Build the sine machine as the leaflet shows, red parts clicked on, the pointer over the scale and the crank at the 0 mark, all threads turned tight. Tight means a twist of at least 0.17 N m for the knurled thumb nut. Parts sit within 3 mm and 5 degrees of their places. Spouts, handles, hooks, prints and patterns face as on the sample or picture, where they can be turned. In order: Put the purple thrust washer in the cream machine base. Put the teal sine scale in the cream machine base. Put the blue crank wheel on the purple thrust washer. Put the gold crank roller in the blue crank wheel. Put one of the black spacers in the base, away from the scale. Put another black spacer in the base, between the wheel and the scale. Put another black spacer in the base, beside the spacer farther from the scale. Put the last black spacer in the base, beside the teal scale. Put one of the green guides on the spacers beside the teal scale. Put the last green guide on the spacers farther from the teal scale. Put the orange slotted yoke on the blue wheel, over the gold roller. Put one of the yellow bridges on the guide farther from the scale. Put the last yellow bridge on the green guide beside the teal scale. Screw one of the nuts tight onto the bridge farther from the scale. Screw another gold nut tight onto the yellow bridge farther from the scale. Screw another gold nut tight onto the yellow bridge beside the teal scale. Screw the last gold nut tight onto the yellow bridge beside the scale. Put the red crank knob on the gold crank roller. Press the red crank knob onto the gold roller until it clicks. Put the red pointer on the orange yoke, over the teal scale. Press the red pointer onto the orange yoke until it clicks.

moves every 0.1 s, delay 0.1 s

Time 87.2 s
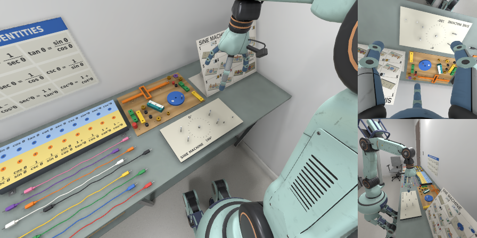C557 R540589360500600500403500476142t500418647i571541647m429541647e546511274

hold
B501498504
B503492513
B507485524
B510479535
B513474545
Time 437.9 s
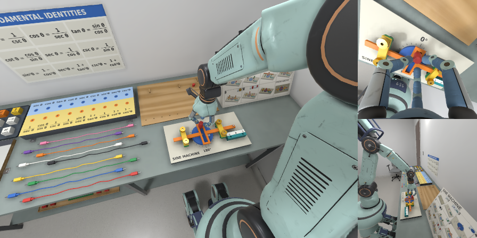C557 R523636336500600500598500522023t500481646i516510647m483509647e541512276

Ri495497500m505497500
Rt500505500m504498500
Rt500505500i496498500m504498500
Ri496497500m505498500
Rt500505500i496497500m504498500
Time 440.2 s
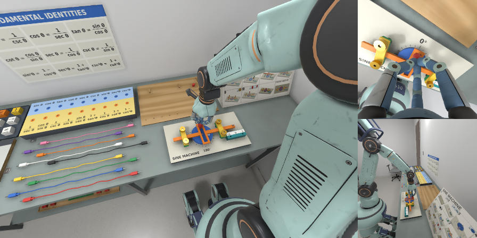C557 R523638337500600502597500523000t500492647i507503647m495503646e541513278

R500502498m508496496
R500496499499501500500t500507496
R500492504499503500500t500502497i495498496m503498497
R500490512500507500500t500493499i505503498m494503499
R500490523500512500500t500487499i511507499m489507499
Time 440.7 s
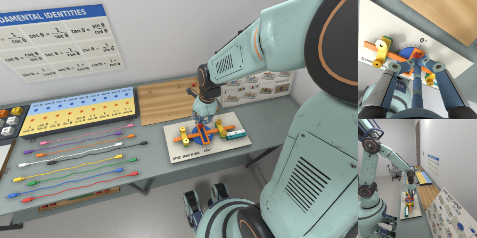C557 R523635338500600500598500519000t500492647i507503647m494503647e541512277

R499490534500516500500t500488500i511507500m489507500
R498492545500521500500
R498496553500525500500
R499499559500526500500
R499500561501526500500
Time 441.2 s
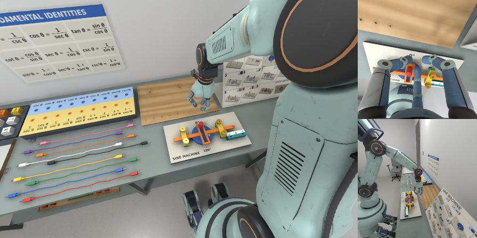C557 R522631357500600500599500487024t500479646i517510646m483510646e539518288

R498500562501527500500
R498501561501527500500
R498503559501526500500
R499505556501525500500
R499509550501523500500
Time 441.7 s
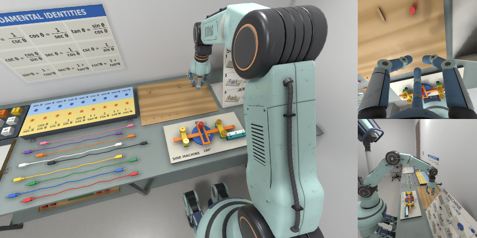C557 R521632393500600499577499437025t500479646i518510646m482510646e536542315

R499513541501520500500
R499516530501515500500
R499518521501511500500
R499517513501507500500
R499514507501503500500
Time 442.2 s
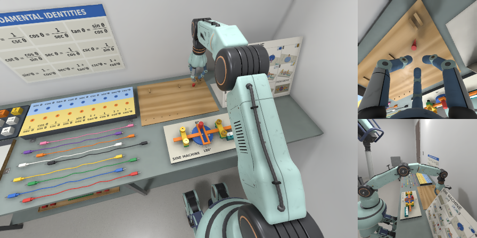C557 R521639410500600499556499417025t500479646i518510646m482510646e536560326

R500509503
R500505500
R500503500
hold
R500501500
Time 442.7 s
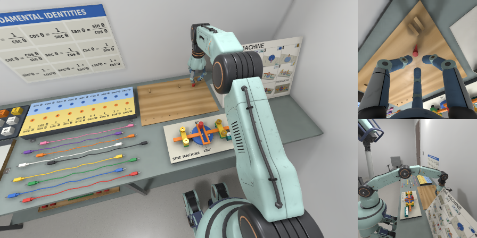C557 R521644412500600500554500416025t500479646i518510647m482510646e535564328

hold
hold
hold
R498505503500499500500
R497511505500498500500
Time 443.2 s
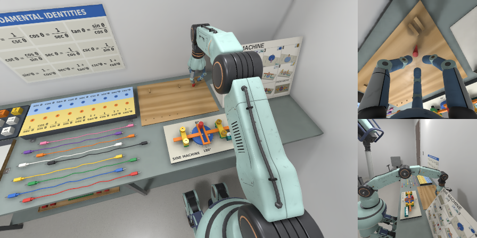C557 R521644412500600500554500416025t500479646i518510647m482510646e535564328

R497516503
R499517501
R500516500
R500514500t500504500i496498500m504498500
R500510500
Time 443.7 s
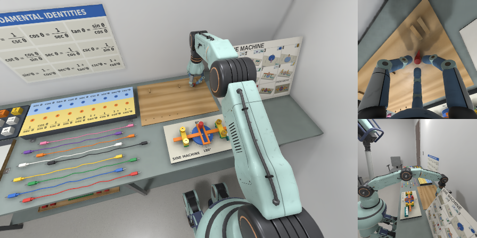C557 R520652413500600500555500417025t500479646i518510646m482510646e535570330

R500506500t500504500i496498500m504498500
Rt500504500i496497500m504497500
Rt500504500i496497500m504497500
Rt500504500i496497500m504497500
Rt500501500i498499499m501499499
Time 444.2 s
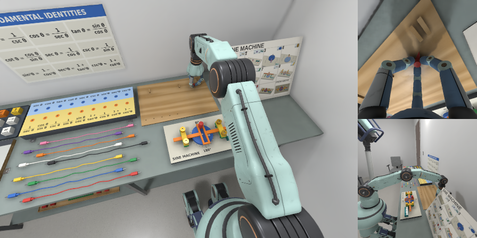C557 R520654413500600500555500417013t500485647i513507647m487507647e535571330

Rt500504498i494497497m505497497
Rt500506497i492496495m508496495
hold
hold
R502496497500495500500
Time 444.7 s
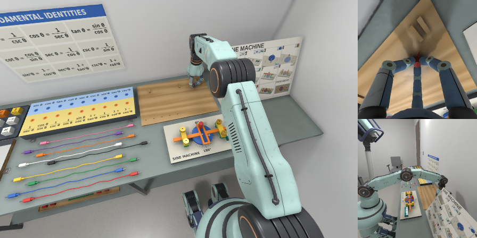C557 R520654413500600500555500417011t500486646i512507646m488507646e535571330

R504490493500488500500
R507483487500479500500m507496497
R509478482500470500500
R513475476500462500500
R516474472500456500500
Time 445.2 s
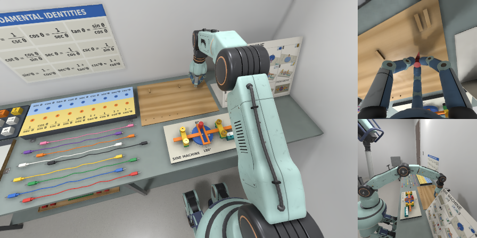C557 R523646407500600500582500443011t500486646i512507646m488507646e536559326

R517477469500453500500
R517482467500452499500
R517489467499452499500
R518493467499452499500
R518496468499453500500
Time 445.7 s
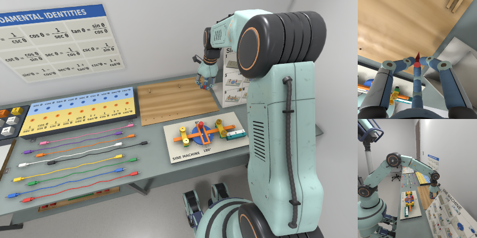C557 R533637389500600501596500529011t500486646i512507646m488507646e541537312

R518498467499453500500
R518499467500453499500
R517500467500452499500
R517500467499452499500
R518500467499452499500
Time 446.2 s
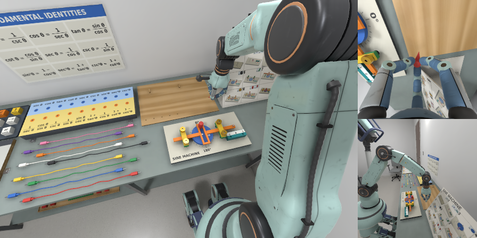C557 R544636369500600501529499596011t500486646i512507646m488507646e545523297

R518500467499452500500
R518500467499452500500
R517500468500453499500i494497497m507496496
R518500467500452499500
R517500468499452499500
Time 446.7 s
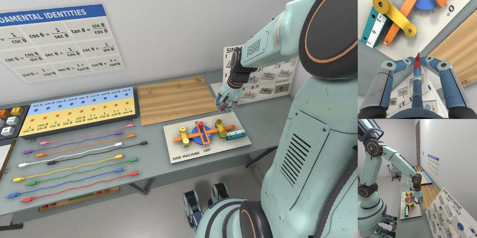C557 R554636351500600501443499582011t500486646i512507646m488507646e548516285

R516500471499453499500
R514500474499457499500
R511501478500464499500
R508503484500473500500
R506505490499480500500
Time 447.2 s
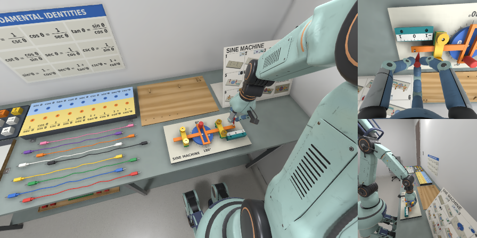C557 R560636339500600501404500527011t500486646i512507646m488507646e549512278

R504507494499488499500
R502509497500495499500
R500508499500498500500
R500505500
R500503500
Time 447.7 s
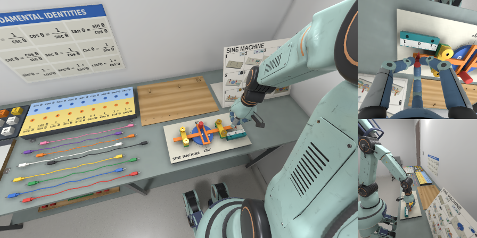C557 R562640336500600500401500511011t500486646i512507646m488507646e550512279

hold
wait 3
R500501501
R501503501
R501504501500501499500
R500503501
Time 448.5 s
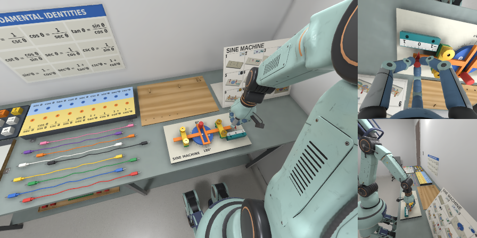C557 R562641336500600500401500512011t500486646i512507646m488507646e550513280

R500503500500500500500
R500504500
R500504500
R500504500
hold
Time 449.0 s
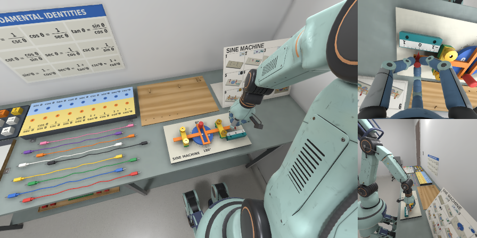C557 R562643337500600500401500512011t500486646i512507646m488507646e550514282

R500501500
hold
hold
R499502500500502500500
R499503500500503500500t500504498i496497498m505497498
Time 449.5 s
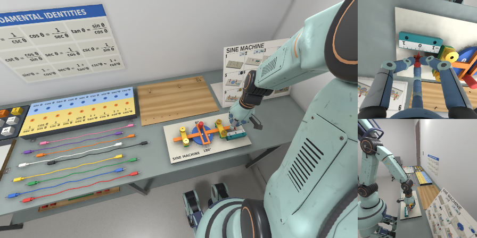C557 R562644337500600500401500512011t500486646i512507646m488507646e550514282

R499502500500502500500t500501499i499499499m502499499
R500500500t500499500i501501500m499501500
R500500500500501500500t500497500i503502500m497502500
Rt500495500i504503500m495503500
Rt500493500i505503500m494503500
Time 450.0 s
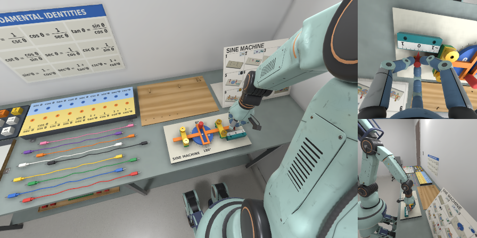C557 R562645337500600500401500516015t500484646i514507646m487508646e550514282

Rt500496500m496502500
R500499500
R500495500
R500492500
R501490500
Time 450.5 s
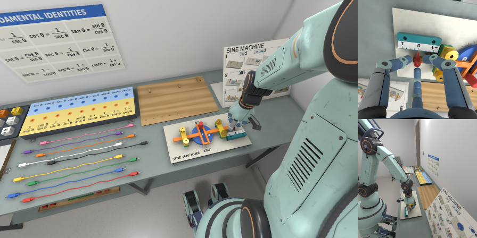C557 R562644336500600500401500516026t500479646i518510646m482510646e550514282

R501490499t500505500i496498500m504498500
R501494500
Ri496498500m504498500
R500500500t500505500i496498500m504498500
Ri496498500m504498500
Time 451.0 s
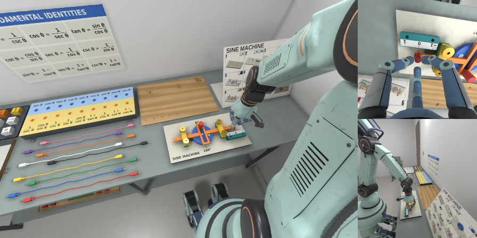C557 R562640337501600500401500516018t500483646i515509647m485509646e550513279

Rt500505500i496498500m504498500
Rt500505500i496497500m504497500
Rt500505500i496497500m504497500
Rt500505500i496497500m504497500
Rt500505500i495498500m504497500
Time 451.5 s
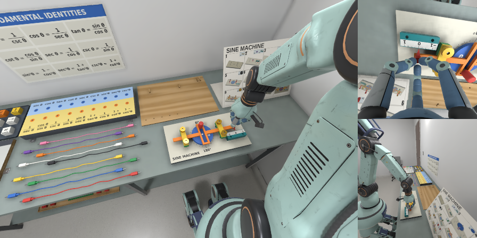C557 R562640336500600500401500516004t500491647i509505647m491505647e550513279

Rt500504500i495498500m505497500
Rt500504498i495497497m505497497
R500503500500501501500t500505497i494496496m506496496
R500505500t500506497i494496496m506496496
R500507500
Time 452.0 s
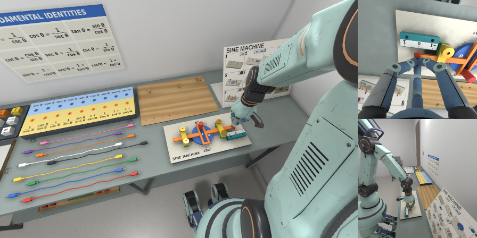C557 R562640336500600500401500516000t500493647i507504647m493504647e550513279

R500508500t500505498
R500511500
R500514500i494497498
R500516500t500509496i490495495m510495495
R500517500t500516491i481490488m519490488
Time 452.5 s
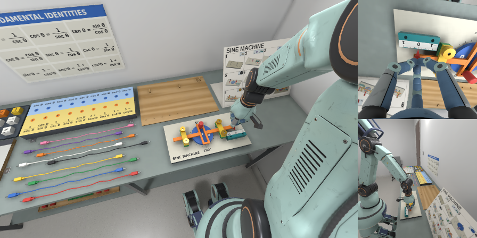C557 R562642337500600501401499517000t500493647i507503646m493503646e550513281

R500519500t500523485i473485479m527485479
R500520500i474485480
Rm526485481
hold
hold
R499513500
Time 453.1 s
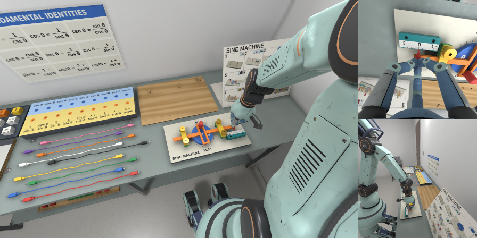C557 R562642337500600501401500517000t500494646i505503645m495503645e550513282

R499508500
R499502500
R500496500t500521487i476486482m524486482
R500491500t500501499i493497496m507496496
R500487500t500457508i533520508m466520508
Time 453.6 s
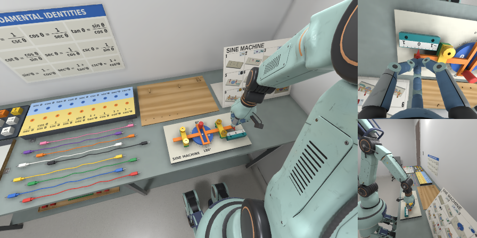C557 R562641336500600500401500517000t500494647i505503646m495503646e550513280

R499486499t500433503i561536503m439535503
R497485500t500435499i563537500m437537499
R490478501t500459492i542524493
R481468502
R469463503
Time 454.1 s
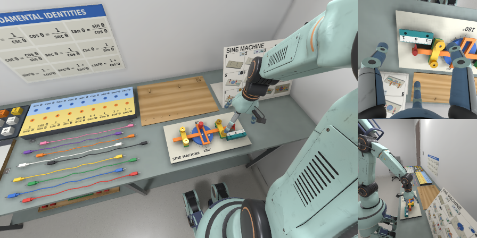C557 R557628337500600500401500517142t500420647i569540648m431540648e548509270

R459464503
R461472504
R468481503
R479489502
R489494501
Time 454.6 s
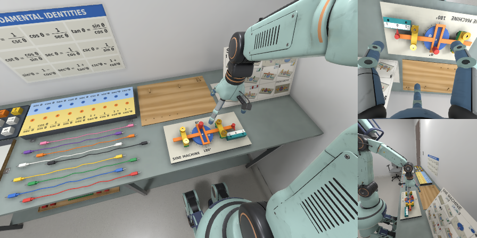C557 R540615338500600500401500517142t500418646i571541647m429541647e546508264

R496498501
hold
hold
hold
hold
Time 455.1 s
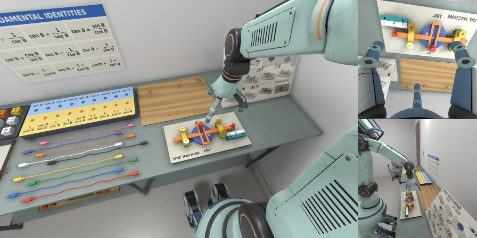C557 R538614339500600500401500517142t500418646i571541647m429541647e546507263

hold
hold
hold
hold
hold
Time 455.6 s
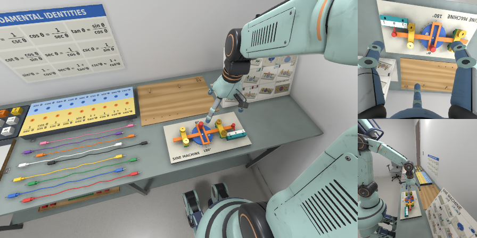C557 R538614338500600500401500517142t500418646i571541647m429541647e546507263

done
